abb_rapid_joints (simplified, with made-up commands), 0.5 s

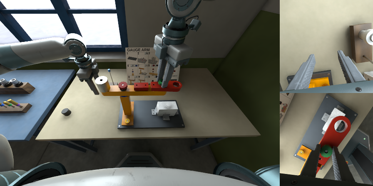R joints 148 22 -127 124 -45 60 138, 428 -95 287, 0 0 -100, -92 -40 0, 29. L joints 97 52 -91 120 95 -91 -22, 520 258 141, 0 0 -100, 100 1 0, 57. Torso joints 653. Base. Head 0 50. Camera 132 1 565, 64 0 -77, 0 -100 0
T_ROB_R: MoveAbsJ [147.9,22.2,-127.2,124.0,-45.3,60.1,137.9], v10, fine, tool0;
T_ROB_R: g_MoveTo 29.2;
T_ROB_L: MoveAbsJ [96.5,51.9,-91.4,119.8,95.0,-91.1,-21.6], v10, fine, tool0;
T_ROB_L: g_MoveTo 57.4;
Set_torso [652.6];
Set_base [0.0,0.0,0.0];
Set_head [0.0,49.9];

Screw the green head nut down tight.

T_ROB_R: MoveAbsJ [144.5,24.3,-122.8,123.8,-48.3,63.7,123.1], v40, fine, tool0;
T_ROB_R: g_MoveTo 44.2;
